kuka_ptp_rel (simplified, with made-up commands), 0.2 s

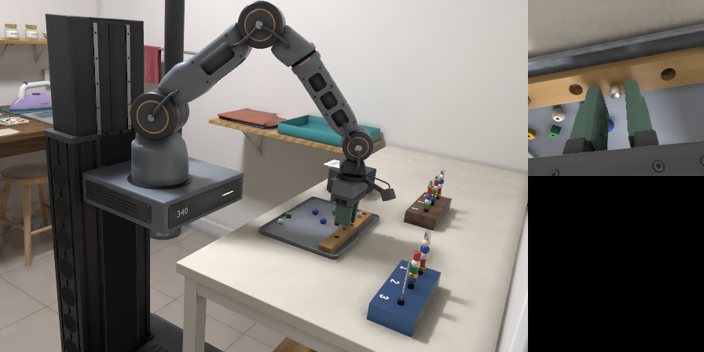R joints -26 40 101 0 39 26, 478 205 49, 0 0 -100, -1 -100 0, 19. Torso joints 495. Base. Camera 829 -760 477, -50 81 -32, 83 54 8

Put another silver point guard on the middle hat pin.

PTP_REL {A1 0.01, A2 1.01, A3 -0.03, A4 0.01, A5 -1.00, A6 -0.01}
